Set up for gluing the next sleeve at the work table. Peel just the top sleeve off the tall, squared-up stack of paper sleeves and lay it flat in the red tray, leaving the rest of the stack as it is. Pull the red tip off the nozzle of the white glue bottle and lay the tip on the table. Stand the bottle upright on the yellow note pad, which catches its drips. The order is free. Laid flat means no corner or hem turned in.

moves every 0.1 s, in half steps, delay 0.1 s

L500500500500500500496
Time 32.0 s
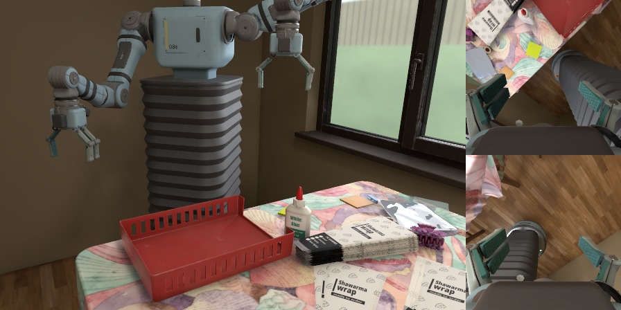C517 R382578496500600500403500525120e397539551 L534527500500600500403500525120e572451543

L502502487496504502500
L508506469488510503490
L517512448481514506500
L523518430474518505492
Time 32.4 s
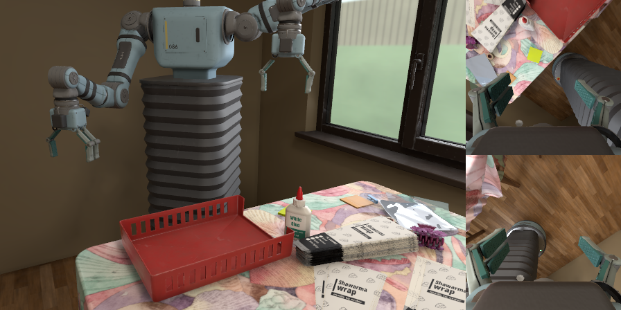C517 R382578496500600500403500525120e397539551 L536528494497600493405500531110e575456543

L530522420470522503500
L534524418467522500491
L541526418465522496500
L544532421466520492489
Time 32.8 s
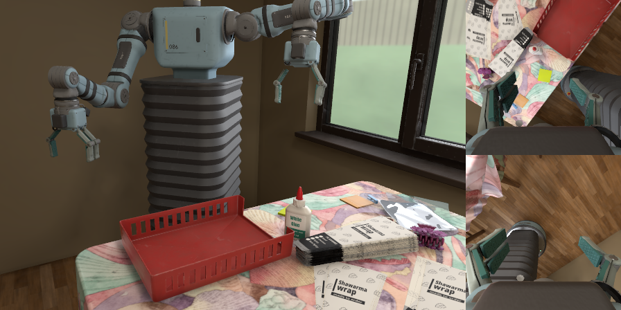C517 R382578496500600500403500525120e397539551 L542533480493597475410504544094e578466544

L552540424467518488500e509580504
L558548429469518484488e506596509
L561558436472518481500
L564568445474516475488
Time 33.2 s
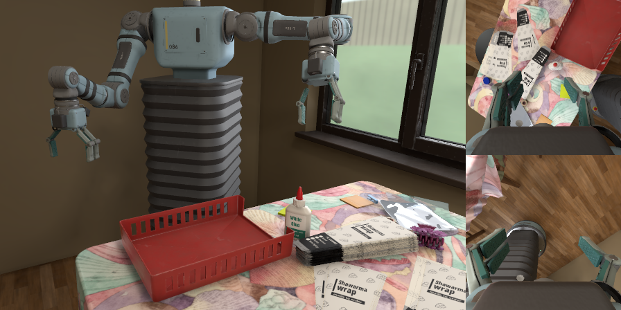C517 R382578496500600500403500525120e397539551 L553542465495590456418521554074e580484545

L561578458480516470500
L556586472487516468488
L545592484491516466500
L538600496495516466490
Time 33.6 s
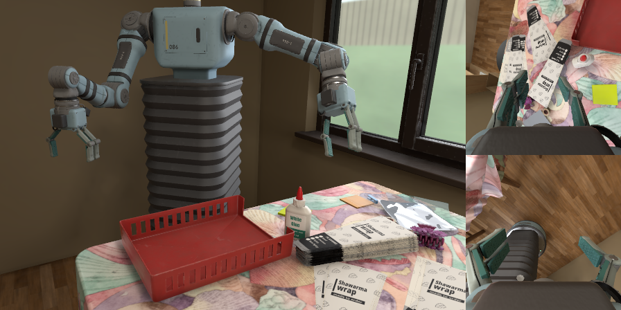C517 R383578496500600499403500525120e397539551 L566559456505584446432543560055e576506546

L528604506501516466500
L519604514505518466493
L510602517508518469500
L502598517510516473500
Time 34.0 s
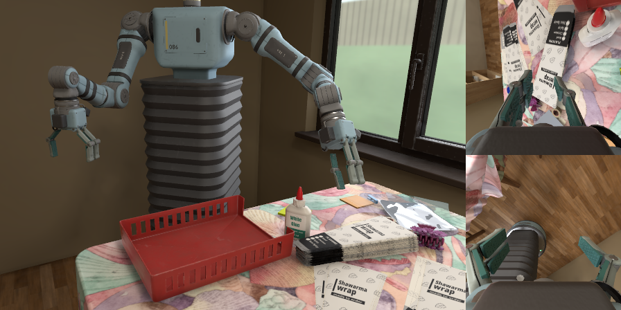C517 R382578496500600500403500525120e397539551 L571581458517582446452555569040e568524548

L500588510508514479500
L500576500505508486500
L500564493503504492500
L503550490
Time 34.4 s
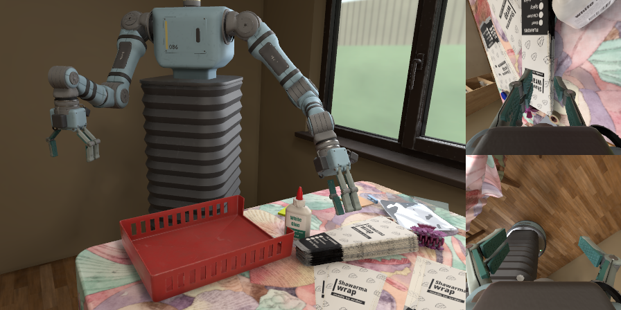C517 R382578496500600499403500525120e397539551 L572599459522583449465556575040e557535547

L503530492
L501512496
hold
hold
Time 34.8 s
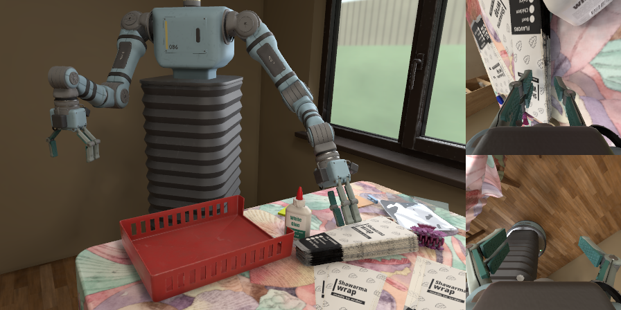C517 R382578496500600500403500525120e397539551 L572604457523583449466556576040e551537543

hold
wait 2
L501504498500502500500
L502508497500504500500
L501510496
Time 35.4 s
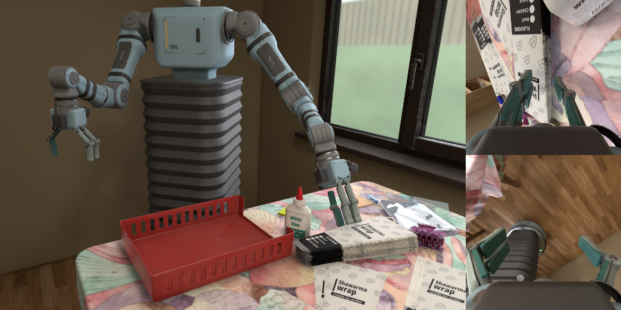C517 R382578496500600500403500525120e397539551 L572605457523583449467556576040e551537543

L501510496500502500500
L502510494
L502508494
L502508494
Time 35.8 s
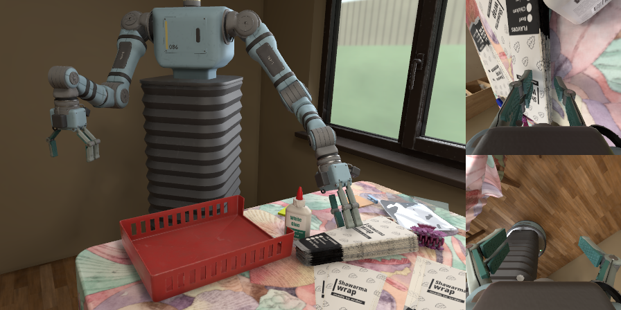C517 R382578496500600500403500525120e397539551 L573607456522583448468556576040e549537540

L502508494
L502510497
L504510495
L502508494
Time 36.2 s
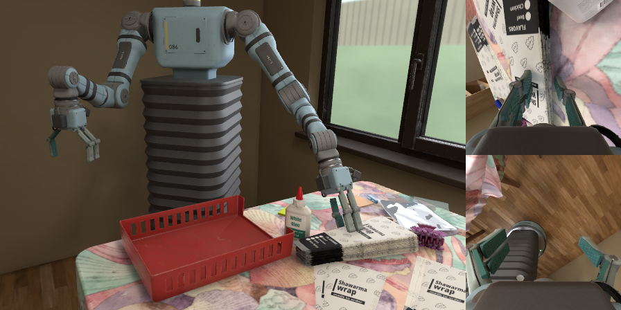C517 R382578496500600500403500525120e397539551 L573609455522583448468556576040e547537537

L502510494
L499498502
L499496504
hold
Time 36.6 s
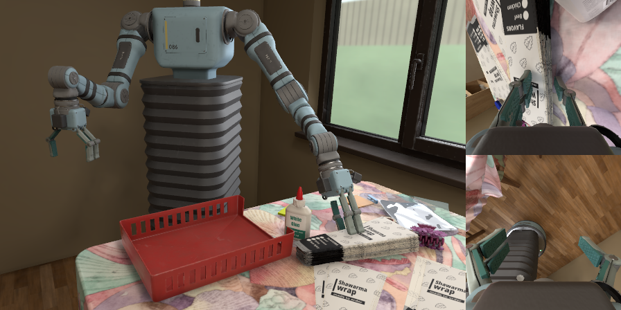C517 R382578496500600500403500525120e397539551 L573609454522583448468556576040e547537537

hold
hold
hold
L500498500
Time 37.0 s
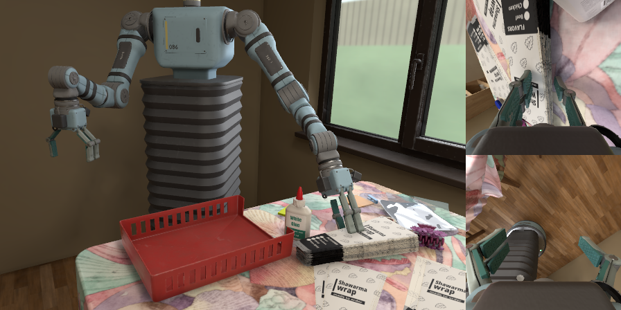C517 R382578496500600500403500525120e397539551 L573609454522583448468556576040e547537537

L499496502
L494496511
L489498522
L486498525
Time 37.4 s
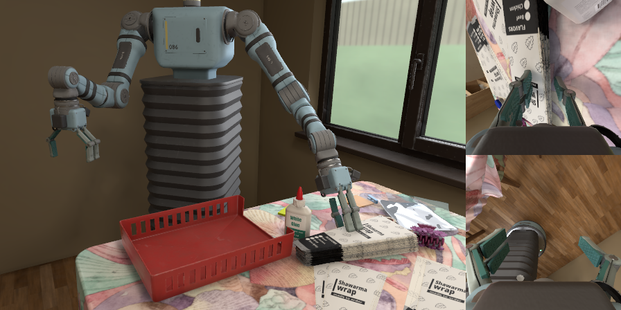C517 R382578496500600500403500525120e397539551 L573609456522583448468556576040e548538539

L486498525
L491500516
hold
hold
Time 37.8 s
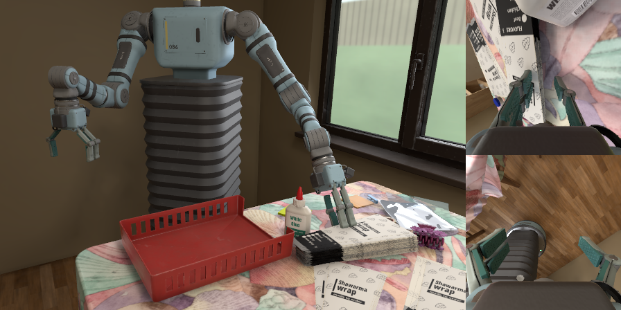C517 R382578496500600500403500525120e397539551 L570609460522583448468556576040e550539545

hold
L500492500
L501488498
L507490490
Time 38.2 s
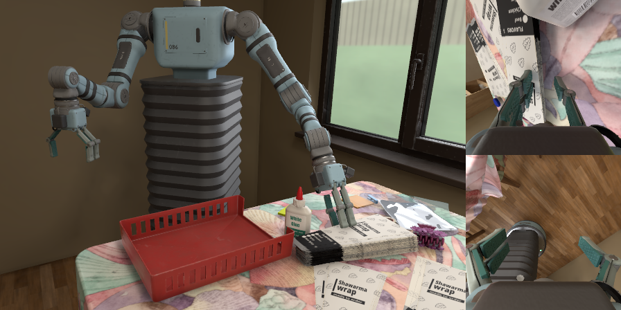C517 R382578496500600500403500525120e397539551 L570608460522583448468556576040e551539545

L512498481
L508506483
L502512494
L500510500
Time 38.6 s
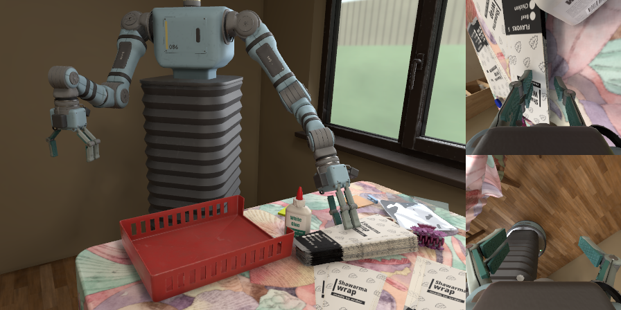C517 R382578496500600500403500525120e397539551 L572608457522583448468556576040e549538541

hold
hold
hold
L495500506
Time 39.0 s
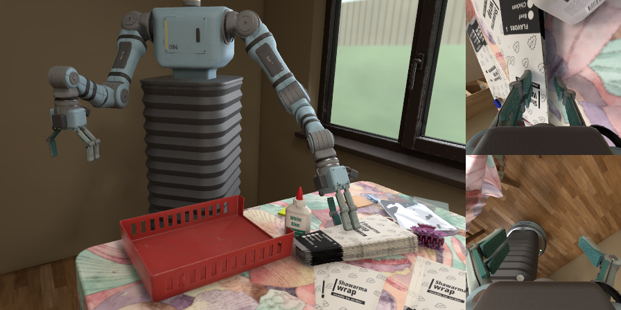C517 R382578496500600500403500525120e397539551 L572609457522583448468556576040e549538541

L493500512
L492500517
L494500515
L496500509
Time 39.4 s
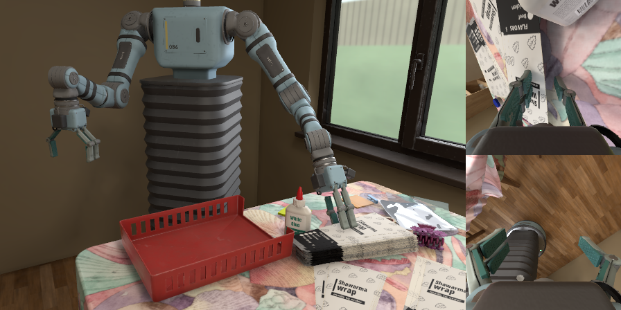C517 R382578496500600500403500525120e397539551 L571609460522583448468556576040e550539544

L498500503
hold
hold
L501494498489500494500
L501488498476500489500
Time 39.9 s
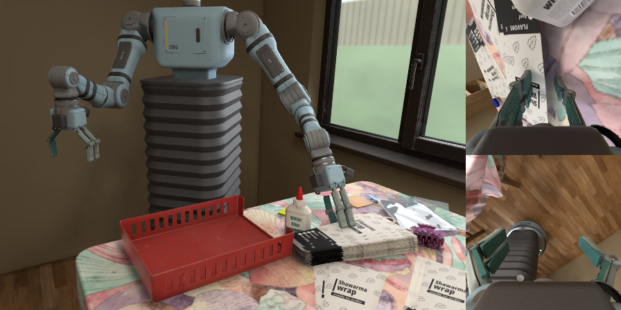C517 R382578496500600500403500525120e397539551 L570609460522582448468557576040e550539546

L501486498468500486500
L500486497467500488500
L500490497467500488500
L498492499470500487500
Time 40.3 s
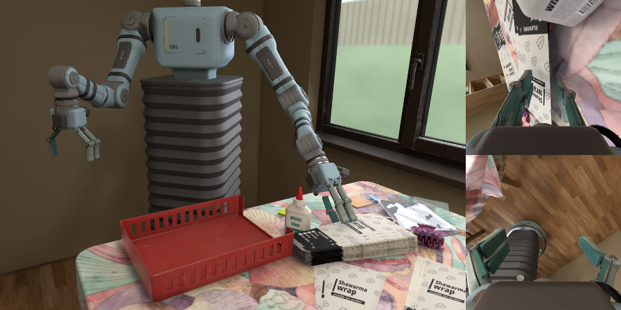C517 R382578496500600500403500525120e397539551 L571606459530564429475577559040e550542554

L496496499480500490500
hold
hold
L500500500499500502460
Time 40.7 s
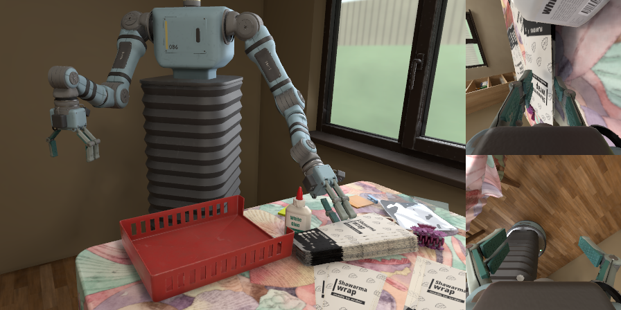C517 R382578496500600500403500525120e397539551 L570605459533556424478583552040e548544556

hold
L500500500500500500500
hold
hold
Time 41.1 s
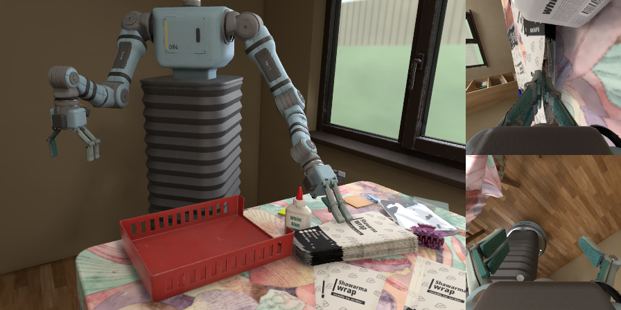C517 R382578496500600500403500525120e397539551 L570605459532556424478583552002e548544556

hold
L502498501
L502482501
L500464500
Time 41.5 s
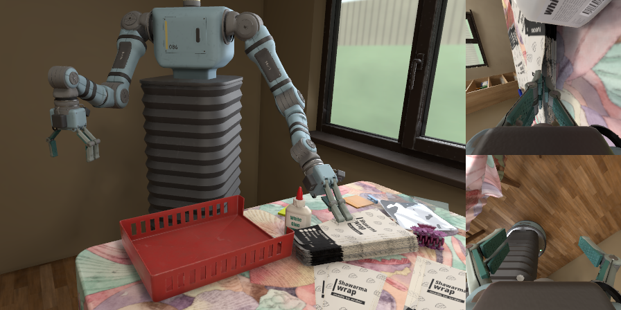C517 R382578496500600500403500525120e397539551 L570604459533556424478583552002e548544556

L501446498
L501438498
L500456500
hold
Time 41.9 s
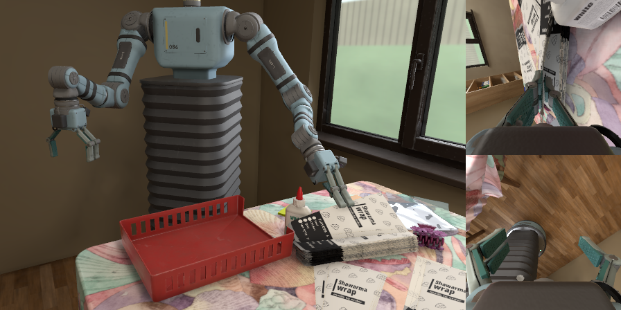C517 R382578496500600500403500525120e397539551 L570594460532557424478582552002e554540559

hold
hold
hold
L500498500
hold
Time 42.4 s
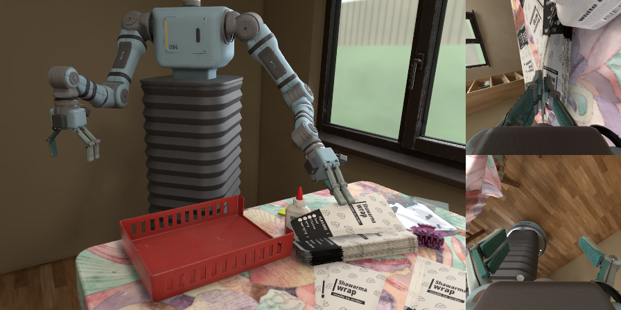C517 R382578496500600500403500525120e397539551 L570593459532556424478583552002e555539559

hold
L500472500
L498442496
L488418489496498499500
L478402479493496500500
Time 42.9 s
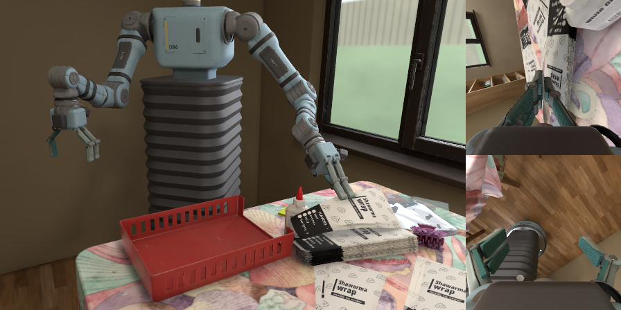C517 R382578496500600500403500525120e397539551 L570587459532556424478583552002e559537560

L468398473488494499500
L456404469486492499500
L436426462481488498500
L418452459480484500500
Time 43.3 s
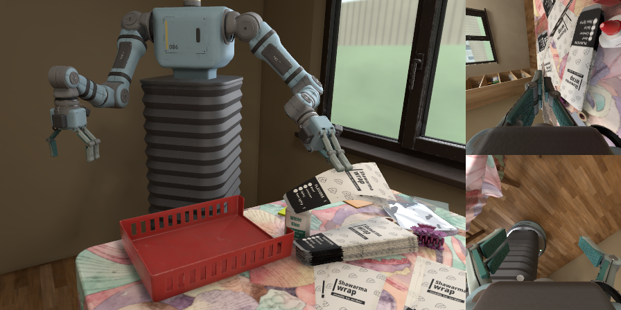C517 R382578496500600500403500525120e397539551 L562565453537550422476587544002e558536555

L402474457482482501500
L396486459486486502500
L389488464492492501500
L393482470494496501500
